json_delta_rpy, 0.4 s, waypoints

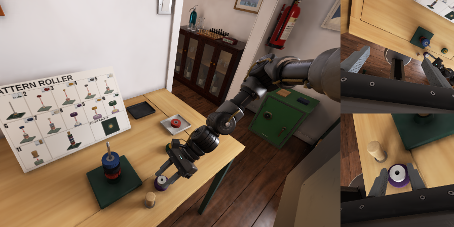R 384 -171 36, 25 70 -67, 94 -34 0, 40. L 571 158 513, 0 0 -100, 0 -100 0, 110. Camera 205 89 582, 45 -64 -62, -76 -64 11

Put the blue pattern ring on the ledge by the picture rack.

{"right": {"position": {"x": -0.2, "y": -2.8, "z": 16.0}, "rotation": {"roll": -0.4, "pitch": -0.1, "yaw": -0.1}, "grip": 0.62}, "left": {"position": {"x": -0.2, "y": 0.2, "z": -0.5}}}
